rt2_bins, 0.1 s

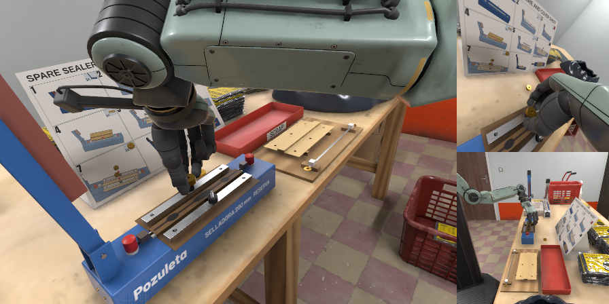R 114 603 99, 0 1 -100, 98 18 0, 28, tips 19 33 149, 31 80 150, 9 80 150, -13 48 80. Base. Camera -239 406 352, 83 28 -48, 27 -96 -9

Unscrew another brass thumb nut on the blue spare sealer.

0 128 128 128 128 128 128 193 128 128 128 128 128 128 128 128 128 128 128 128 128 128 128
